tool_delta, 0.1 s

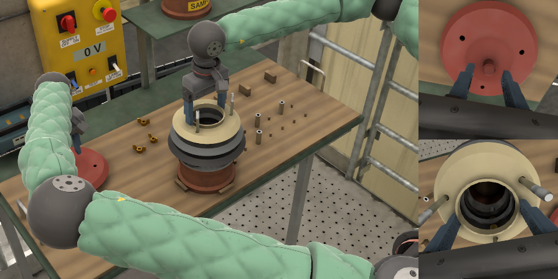R 1 814 1032, -1 100 0, -77 0 -63, 93. L -366 942 1010, 0 100 0, -77 0 -63, 44. Base. Camera 1043, 1 66 75, 100 -1 0

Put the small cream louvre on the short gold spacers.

R501500502500500500517 L500500500500500500500 B500500500
